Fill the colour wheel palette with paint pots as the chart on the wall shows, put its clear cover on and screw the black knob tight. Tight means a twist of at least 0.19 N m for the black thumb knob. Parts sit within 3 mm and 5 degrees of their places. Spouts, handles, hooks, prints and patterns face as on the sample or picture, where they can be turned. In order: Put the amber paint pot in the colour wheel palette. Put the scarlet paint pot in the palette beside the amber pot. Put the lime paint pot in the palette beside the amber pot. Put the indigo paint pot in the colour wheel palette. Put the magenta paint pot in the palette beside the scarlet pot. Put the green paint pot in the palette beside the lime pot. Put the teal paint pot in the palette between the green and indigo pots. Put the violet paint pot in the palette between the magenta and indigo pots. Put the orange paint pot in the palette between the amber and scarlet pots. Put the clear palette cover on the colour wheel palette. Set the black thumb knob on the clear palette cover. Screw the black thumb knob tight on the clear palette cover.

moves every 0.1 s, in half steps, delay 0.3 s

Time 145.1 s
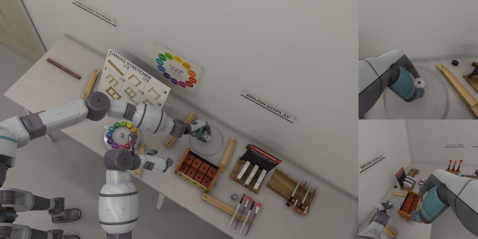C565 R512812343528582550588500452030t521523653i521593655m509554593e469804219 L582910408554578469450500413014t521466653i523418655m509446584e429836412

L499448504e494470523
L494424507501500502500e491458533
L489408511503500505500t504481495m500499499e488450538
L484398514504498507500e485444540
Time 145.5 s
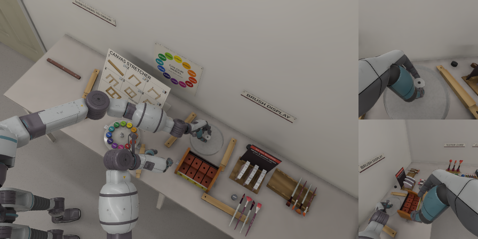C565 R512812343528582551588500452030t521523653i521593655m509554593e469804219 L582908408554578469450500413014t520466653i523418655m509446580e429835413

L476396518504498509500e483442541
L468396518506498510500e478442544
L450410516506498510500e466448551
L428430505505498512500e451458557
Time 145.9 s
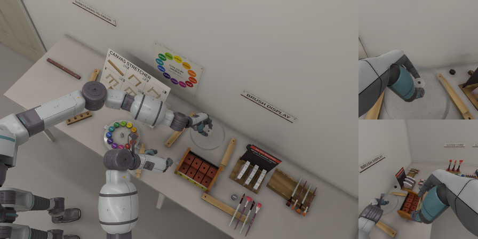C565 R511811343528582551588500452030t521523653i521593655m509554593e469804219 L579887411552580471451500413015t521466653i523417655m509444579e426825420

L407456498503498511500e440470562
L395480488503500511500e434480559
L393500483503500511500e436488553
L394510480505498512500e440492544
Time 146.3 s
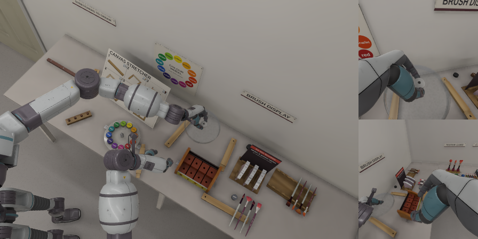C565 R512812343527582551588500452030t521523653i521593655m509554593e469804219 L567870413547585476453501412015t521466653i523417655m509444579e419815431

L392518479505496512500e444494539
L394516478503496511500e445494535
L392518479502496509500e443496534
L392520479499496504500e437500535
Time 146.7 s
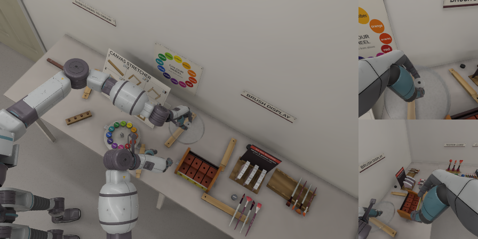C565 R511812343527582551588500452030t521523653i521593655m509554593e469804219 L548870411542588479454501411015t521466653i523417655m509444579e406812442

L389522482497496497500e428502536
L390520487495498495500e420500536
L389524491496498493500e414500535
L389526495494500492500e411498532
